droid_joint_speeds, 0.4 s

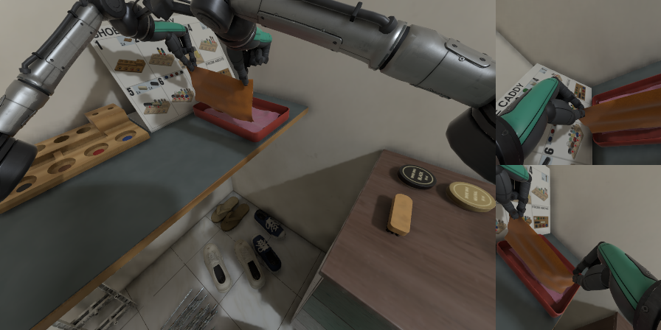R joints 113 -4 -77 70 42 -86 75, 634 147 164, 32 8 -95, 95 -7 31, 0, tips 11 41 125, 16 53 126, 7 45 62, -10 43 56, -22 41 51. L joints 96 51 -52 70 77 -61 3, 727 329 165, 31 -17 -94, -92 18 -34, 0, tips 13 -40 125, 16 -53 126, 7 -45 63, -10 -43 56, -22 -42 51. Torso joints 159. Base. Head 14 30. Camera 192 22 313, 70 21 -69, 24 -97 -6

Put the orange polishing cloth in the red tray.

[0.01, 0.03, -0.09, 0.05, 0.04, 0.04, 0.07, 1.00, 0.000, 0.000, 0.000, 0.000, 0.000, 0.000, 0.000, 0.000, 0.000, 0.000, 0.000, 0.000, 0.000, 0.000, 0.000, -0.05, 0.01, 0.00, 0.02, -0.01, 0.05, 0.01, 1.00, 0.000, 0.000, 0.000, 0.000, 0.000, 0.000, 0.000, 0.000, 0.000, 0.000, 0.000, 0.000, 0.000, 0.000, 0.000, 0.000, 0.000, 0.000, 0.000, 0.00, 0.00]
